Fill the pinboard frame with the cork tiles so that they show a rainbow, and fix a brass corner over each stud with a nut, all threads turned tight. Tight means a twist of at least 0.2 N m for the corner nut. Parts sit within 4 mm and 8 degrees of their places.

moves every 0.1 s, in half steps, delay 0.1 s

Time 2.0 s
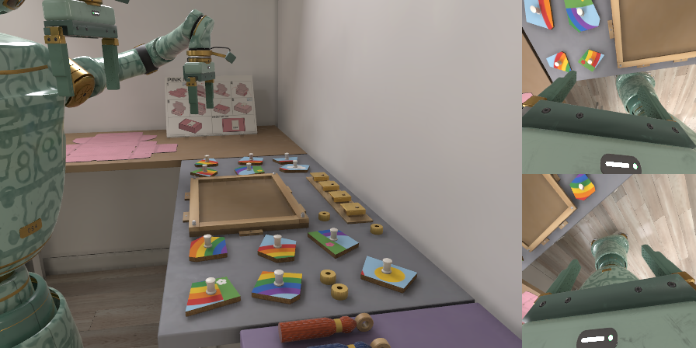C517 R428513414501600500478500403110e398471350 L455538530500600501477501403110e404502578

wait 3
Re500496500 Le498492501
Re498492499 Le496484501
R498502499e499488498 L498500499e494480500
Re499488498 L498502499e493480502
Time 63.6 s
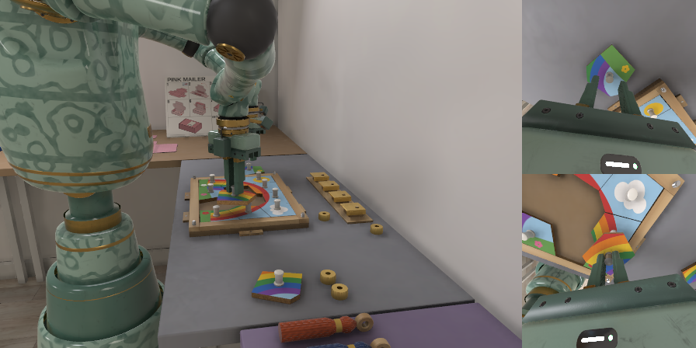C517 R483571458500600500565500424014e491490392 L486579551500600500565500424036e440489596

R518498553500590498500
R518498553500588500500
R518500551500586500500
R515506547500580498500
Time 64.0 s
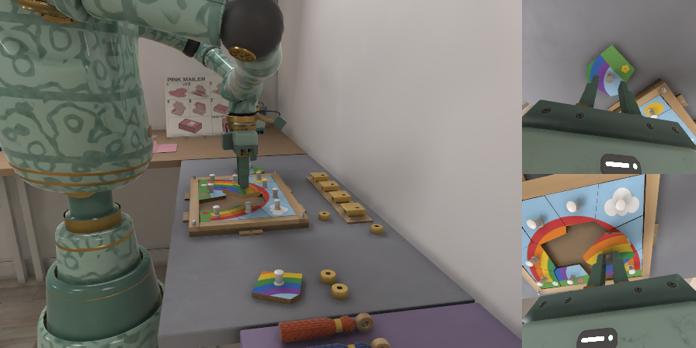C517 R487571469500600500506500400014e493490403 L486579551500600500565500424036e440489596

R512512538500568498500
R508520526500546498500
R506526515500526498500
R501520506
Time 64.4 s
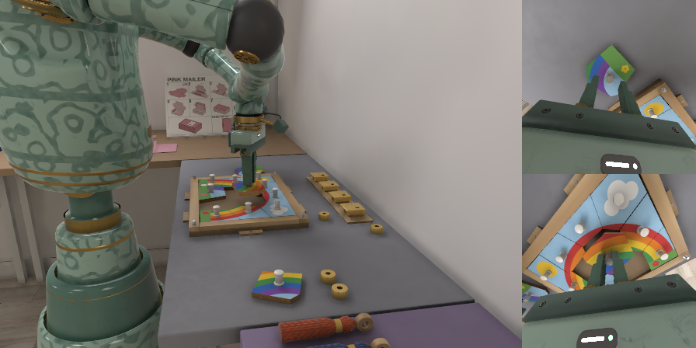C517 R489573476500600500467500406014e493492409 L486579551500600500565500424036e440489596

R500512502
R498504500502500500500
hold
R500498498500500500500
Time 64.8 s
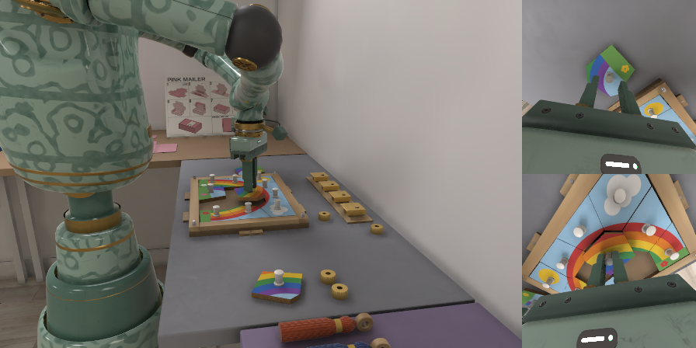C517 R489577477500600500462500407014e492494410 L486578551500600500565500424036e440489596

hold
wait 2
R498500500 L500502500
R496502501 L500504500
R496504501502502498500 L500510498
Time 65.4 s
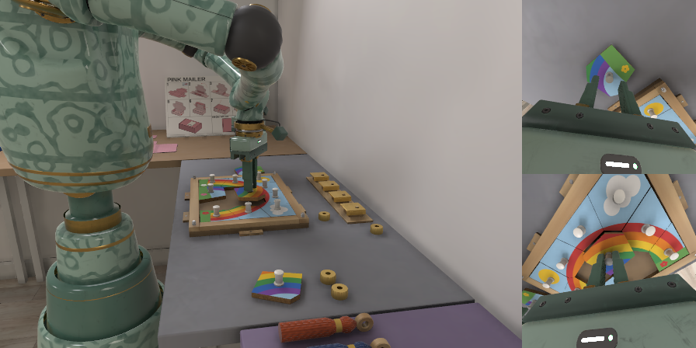C517 R489577477500600500462500407014e492494410 L486579551500600500565500424036e440489595

R496508501 L500514498
R496510499 L500518500
R498512500 L500520500
R500510500 L498520500
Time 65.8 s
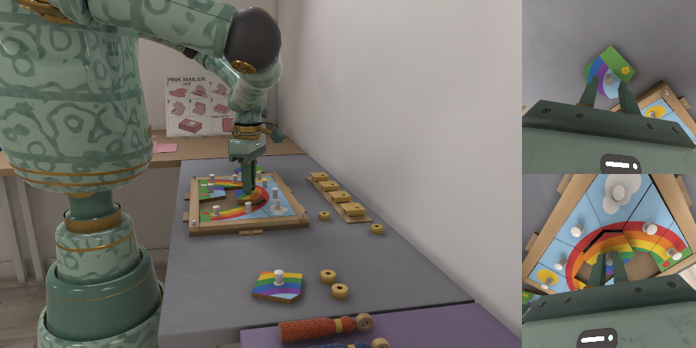C517 R488578477501600501461501408014e492496410 L486582551500600500565500424036e441491594

R500510500 L498518500
R502510500 L500512500
R502510498
R502506498
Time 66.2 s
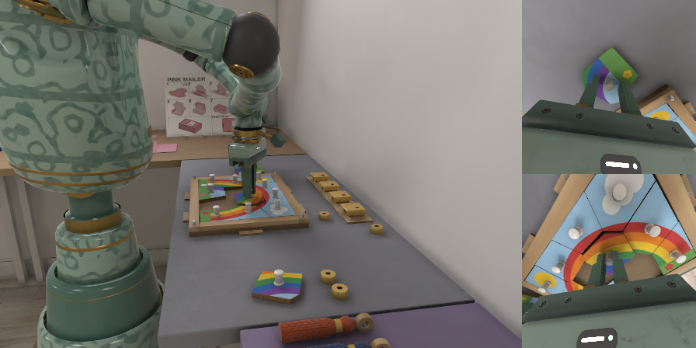C517 R489581477501600501461501408014e491497410 L486586551500600500565500424036e441493594

R502502498500500500522 L498500500500500500464
hold
R500500500
hold
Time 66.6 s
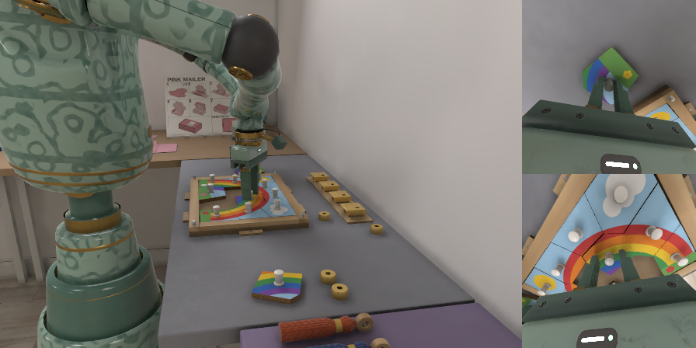C517 R489581477501600501461501408036e491497410 L486586551500600500565500424014e441493594

L500498500
R500494500 L500494500
R500486500 L500488498
R501474494500498498500 L499470496500504500500
